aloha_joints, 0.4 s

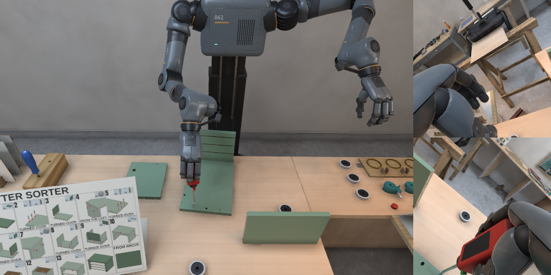R joints 30 16 -24 85 5 -71 31, 683 -152 203, 5 -5 -100, 100 1 5, 35, tips 8 21 122, 26 70 124, 6 75 124, -14 65 121. L joints 57 109 -78 124 47 -40 75, 554 422 339, 11 3 -99, -96 -26 -11, 36, tips 17 -21 124, 26 -73 125, 6 -73 124, -15 -74 121. Torso joints 756. Base. Camera 1287 -111 830, -78 0 -62, -1 100 1
[1.000, 1.899, -1.355, 2.170, 0.818, -0.700, 1.311, 0.38, 0.017, -0.021, 0.124, 0.026, -0.073, 0.125, 0.006, -0.073, 0.124, -0.015, -0.074, 0.121, 0.528, 0.273, -0.421, 1.476, 0.083, -1.239, 0.544, 0.36, 0.008, 0.021, 0.122, 0.026, 0.070, 0.124, 0.006, 0.075, 0.124, -0.014, 0.065, 0.121, 0.756, 0.000, 0.000, 0.000]

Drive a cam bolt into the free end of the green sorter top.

[1.000, 1.902, -1.356, 2.172, 0.818, -0.698, 1.311, 0.38, 0.017, -0.021, 0.123, 0.026, -0.073, 0.125, 0.006, -0.073, 0.125, -0.015, -0.074, 0.121, 0.535, 0.274, -0.416, 1.483, 0.090, -1.259, 0.540, 0.20, 0.023, 0.067, 0.102, 0.024, 0.041, 0.112, 0.006, 0.059, 0.119, -0.014, 0.065, 0.120, 0.755, 0.000, 0.000, 0.000]
